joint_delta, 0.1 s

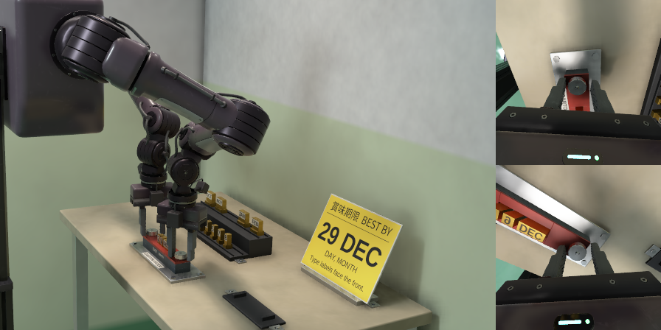R joints 62 20 -100 97 -73 -29 129, 342 -32 903, 0 0 -100, 58 -81 0, 40. L joints 80 35 -124 109 -54 -20 -120, 344 145 903, 0 0 -100, 99 -17 0, 40. Torso joints 901. Base. Camera -331 -1431 1513, 50 83 -24, 86 -51 5

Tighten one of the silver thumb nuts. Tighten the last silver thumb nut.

R500499500502499499503500 L500501499502501498501500 B500500500
